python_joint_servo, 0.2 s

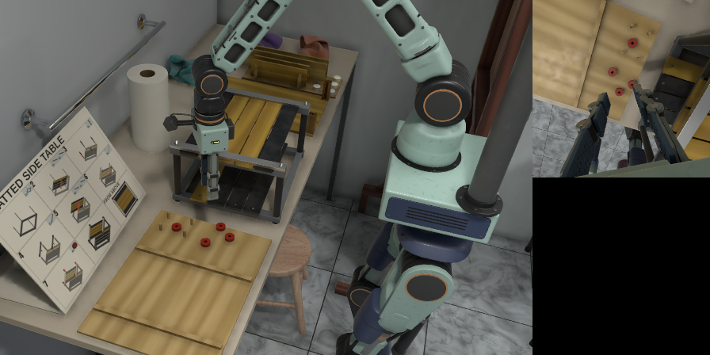R joints -1 38 17 109 -18 36 -5, 482 112 179, 0 -1 -100, 55 -83 0, 41. Torso joints 444. Camera 135 1094 1049, 17 -76 -63, -96 -27 7
arm.servo_j([-0.012, 0.657, 0.292, 1.903, -0.312, 0.631, -0.084])
arm.gripper.move(0.041)
torso.move(0.444)

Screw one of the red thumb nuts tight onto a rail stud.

arm.servo_j([-0.060, 0.765, 0.275, 1.880, -0.366, 0.547, -0.105])
